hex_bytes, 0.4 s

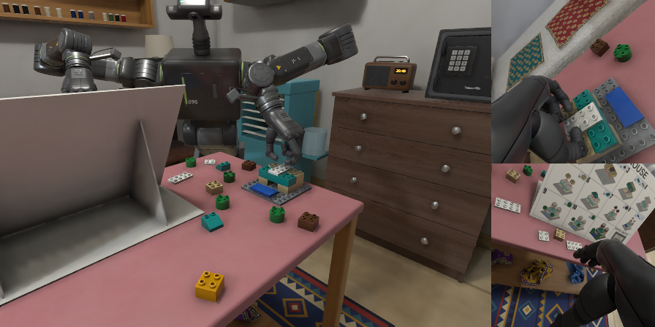R -428 168 773, 0 100 0, 42 0 -91, 96, tips 15 -12 123, 21 106 124, 4 106 125, -13 107 122, -28 104 102. L 93 255 656, 0 100 0, -68 0 73, 13, tips 17 -27 107, 18 -66 107, 6 -44 73, -10 -41 64, -22 -39 58. Base. Camera 317, 0 36 93, 100 0 0

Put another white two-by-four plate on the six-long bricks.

80080080080080080000080080080080080080080080080080080080080080080082281B7CD800800800DCA8008008008008008008008008008017FF81480180280E800800800
